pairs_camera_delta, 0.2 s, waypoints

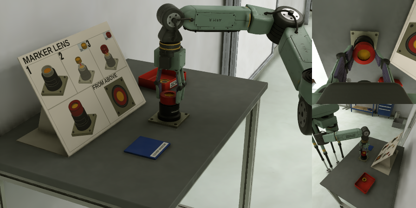R 42 -30 1618, 0 91 42, -92 -16 36, 56. Camera 727, 0 -91 -41

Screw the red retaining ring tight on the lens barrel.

position x=+0 y=+0 z=+0 rotation rx=+0.2 ry=-31.7 rz=-14.5 grip=+9
